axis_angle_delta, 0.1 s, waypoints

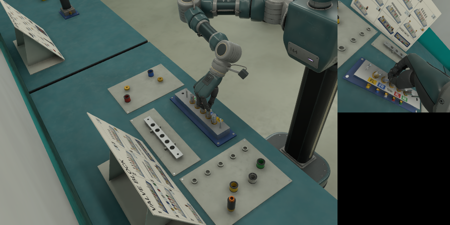R 455 -94 898, 0 0 -100, 100 0 0, 0, tips 15 42 124, 23 50 125, 6 49 125, -10 42 58, -22 41 53. Base. Camera 957 576 1733, -31 -63 -71, -84 54 -11

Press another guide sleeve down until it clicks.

position: 0.0 0.0 -0.7; rotation: -0.02 -0.08 1.00 0.8; thumb: 0.0 0.3 -0.1; index: 0.0 -0.2 -0.1; middle: 0.0 -0.1 -0.1; ring: 0.0 0.0 0.0; little: 0.0 -0.1 0.0
base: -0.1 -0.1 -0.1
